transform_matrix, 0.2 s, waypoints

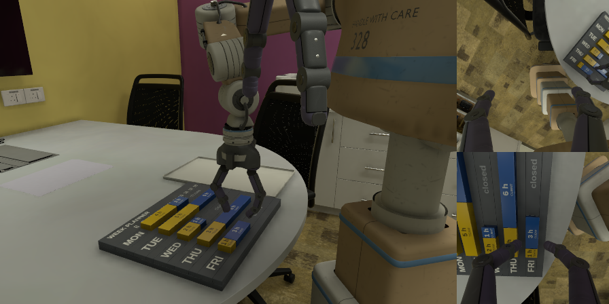R 312 -119 89, 0 0 -100, -78 63 0, 36, tips 0 -27 146, 0 26 146. L 359 199 369, 0 0 -100, 0 -100 0, 126, tips 0 75 146, 0 -74 147. Base. Camera 454 455 399, -20 -93 -30, -98 21 -1
right matrix: -0.626 -0.780 0.001 0.312 -0.780 0.626 -0.004 -0.119 0.002 -0.003 -1.000 0.089; gripper: 0.036; thumb: 0.000 -0.027 0.146; index: 0.000 0.026 0.146
left matrix: 1.000 0.001 -0.004 0.359 0.001 -1.000 -0.001 0.199 -0.004 0.001 -1.000 0.369; gripper: 0.126; thumb: 0.000 0.075 0.146; index: 0.000 -0.074 0.147
base: 0.000 0.000 0.000

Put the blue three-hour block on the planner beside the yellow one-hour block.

right matrix: -0.616 -0.788 -0.004 0.312 -0.788 0.616 -0.002 -0.119 0.004 0.002 -1.000 0.104; gripper: 0.064; thumb: 0.000 -0.045 0.146; index: 0.000 0.045 0.146
left matrix: 1.000 0.001 -0.002 0.359 0.001 -1.000 -0.001 0.198 -0.002 0.001 -1.000 0.369
